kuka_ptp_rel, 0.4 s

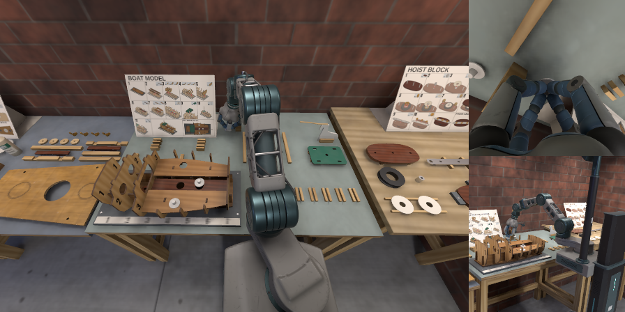R joints -26 18 45 74 -12 49 -69, 730 194 14, 19 16 -97, 5 98 17, 8, tips 0 -13 156, 13 0 156, 0 14 157, -14 0 157. Torso joints 580. Base. Head 0 52. Camera 16 162 666, 62 0 -78, 0 -100 0

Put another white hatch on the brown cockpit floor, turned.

PTP_REL {A1 -4.72, A2 -0.42, A3 -8.05, A4 5.58, A5 1.74, A6 3.80, A7 9.96}
GRIP(0.0)
SET_thumb({thumb_x 0.0, thumb_y -1.0, thumb_z 0.5})
SET_index({index_x 1.5, index_y 0.0, index_z 1.0})
SET_middle({middle_x 0.0, middle_y 1.0, middle_z 1.0})
SET_ring({ring_x -1.0, ring_y 0.0, ring_z 1.0})
